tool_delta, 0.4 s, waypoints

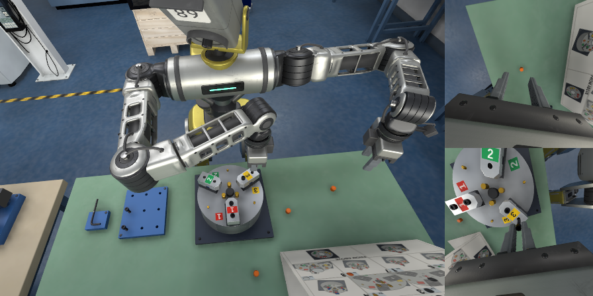R 60 576 352, 0 100 -1, 1 1 100, 12. L 392 576 356, 0 100 0, -28 0 -96, 42. Base. Camera 757, -5 81 58, 100 6 0

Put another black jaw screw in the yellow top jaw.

R500500511500500500488 L500500500500500500500 B500500500
